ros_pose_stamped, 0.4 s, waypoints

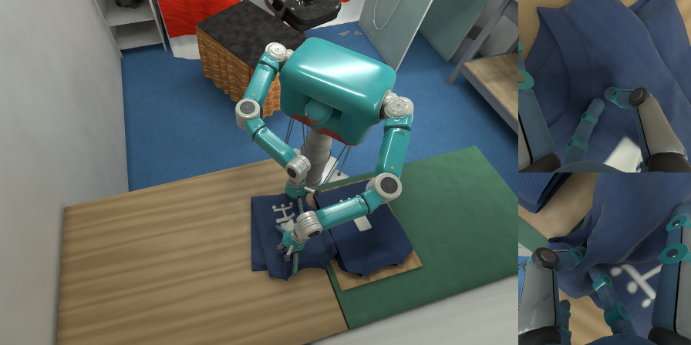R 466 92 33, 10 10 -99, 79 -62 2, 4, tips 0 -32 122, 85 0 117, 0 -15 117, -76 0 122. L 665 167 23, 29 -19 -94, 72 -60 35, 6, tips 0 10 123, 96 0 108, 0 -10 123, -94 0 111. Base. Camera 971 255 1132, -42 -28 -86, -56 83 0
right_pose: {position: {x: 0.4664, y: 0.0924, z: 0.0328}, orientation: {x: -0.897, y: -0.437, z: -0.065, w: 0.023}}
right_gripper: {position: 0.0038}
right_thumb: {thumb_x: 0.0000, thumb_y: -0.0317, thumb_z: 0.1225}
right_index: {index_x: 0.0854, index_y: 0.0000, index_z: 0.1173}
right_middle: {middle_x: 0.0000, middle_y: -0.0145, middle_z: 0.1173}
right_ring: {ring_x: -0.0757, ring_y: 0.0000, ring_z: 0.1220}
left_pose: {position: {x: 0.6654, y: 0.1669, z: 0.0233}, orientation: {x: 0.890, y: 0.420, z: 0.094, w: 0.150}}
left_gripper: {position: 0.0060}
left_thumb: {thumb_x: 0.0000, thumb_y: 0.0097, thumb_z: 0.1230}
left_index: {index_x: 0.0960, index_y: 0.0000, index_z: 0.1085}
left_middle: {middle_x: 0.0000, middle_y: -0.0097, middle_z: 0.1232}
left_ring: {ring_x: -0.0937, ring_y: 0.0000, ring_z: 0.1108}
base: {forward: 0.0000, left: 0.0000, turn_left: 0.000}

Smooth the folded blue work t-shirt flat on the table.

right_pose: {position: {x: 0.4657, y: 0.0932, z: 0.0334}, orientation: {x: -0.897, y: -0.437, z: -0.065, w: 0.024}}
right_gripper: {position: 0.0000}
right_thumb: {thumb_x: 0.0000, thumb_y: 0.0014, thumb_z: 0.1043}
right_index: {index_x: 0.0858, index_y: 0.0000, index_z: 0.1172}
right_middle: {middle_x: 0.0000, middle_y: -0.0430, middle_z: 0.0824}
right_ring: {ring_x: -0.0754, ring_y: 0.0000, ring_z: 0.1222}
left_pose: {position: {x: 0.6703, y: 0.1568, z: 0.0222}, orientation: {x: 0.890, y: 0.420, z: 0.095, w: 0.150}}
left_thumb: {thumb_x: 0.0000, thumb_y: 0.0089, thumb_z: 0.1233}
left_index: {index_x: 0.0962, index_y: 0.0000, index_z: 0.1076}
left_middle: {middle_x: 0.0000, middle_y: -0.0101, middle_z: 0.1236}
left_ring: {ring_x: -0.0962, ring_y: 0.0000, ring_z: 0.1085}
base: {forward: -0.0001, left: 0.0000, turn_left: 0.000}
